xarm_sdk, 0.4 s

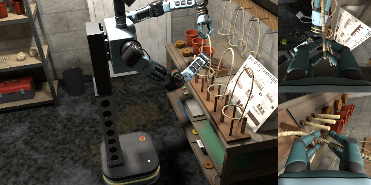R 587 80 912, 28 76 -59, 20 55 81, 19, tips 19 -17 131, 19 18 131, -19 18 131, -19 -18 131. L 581 23 1129, -2 -56 -83, 100 -6 1, 0, tips 19 3 129, 19 -7 131, -19 -3 129, -19 5 131. Base. Camera -102 -1537 1931, 12 80 -59, 98 -19 -7
right.set_servo_cartesian([586.7, 79.5, 911.7, 126.0, 0.0, 159.6])
right.set_gripper_position(145)
right.move_thumb(18.8, -17.3, 131.1)
right.move_index(18.6, 17.9, 131.0)
right.move_middle(-18.6, 17.5, 131.1)
right.move_ring(-18.6, -18.0, 130.8)
left.set_servo_cartesian([581.4, 22.7, 1128.8, 179.3, 33.8, 86.2])
left.set_gripper_position(0)
left.move_thumb(18.8, 3.0, 129.3)
left.move_index(18.6, -7.3, 131.0)
left.move_middle(-18.6, -2.6, 128.6)
left.move_ring(-18.6, 5.1, 131.1)
base.move(0.0, 0.0, 0.0)

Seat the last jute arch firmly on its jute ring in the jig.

right.set_servo_cartesian([586.7, 80.7, 903.5, 125.9, 0.0, 159.6])
right.set_gripper_position(158)
right.move_thumb(18.0, -18.2, 130.5)
right.move_index(18.6, 18.3, 131.1)
right.move_middle(-18.6, 17.6, 130.9)
right.move_ring(-18.6, -18.4, 130.9)
left.set_servo_cartesian([581.5, 22.9, 1131.0, 179.3, 33.8, 86.2])
left.set_gripper_position(1)
left.move_thumb(18.8, -8.0, 124.3)
left.move_index(18.6, 13.6, 119.1)
left.move_middle(-18.6, 13.2, 119.9)
left.move_ring(-18.6, -16.2, 119.0)
base.move(0.2, 0.1, 0.0)
